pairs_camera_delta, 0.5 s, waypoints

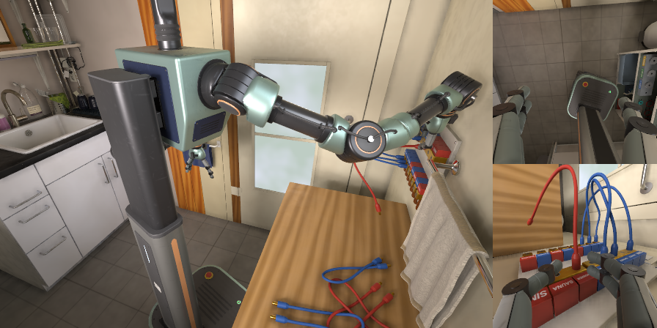R 602 -84 851, 19 49 85, 26 -86 43, 36, tips 0 -27 145, 12 26 147, -12 26 147. L -242 43 1286, 2 86 51, 89 22 -40, 126, tips 0 75 145, 12 -74 147, -12 -74 147. Base. Camera 1523, -2 -86 -51

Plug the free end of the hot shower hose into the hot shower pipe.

R: position x=-88 y=-18 z=+21 rotation rx=-8.5 ry=+7.0 rz=+10.1 grip=-1 thumb thumb_x=+0 thumb_y=+0 thumb_z=+0 index index_x=+0 index_y=+1 index_z=+0 middle middle_x=+0 middle_y=+0 middle_z=+0 | L: position x=+0 y=+0 z=+1 rotation rx=+0.0 ry=+0.0 rz=+0.0 | base forward=+0 left=+0 turn_left=+0.0
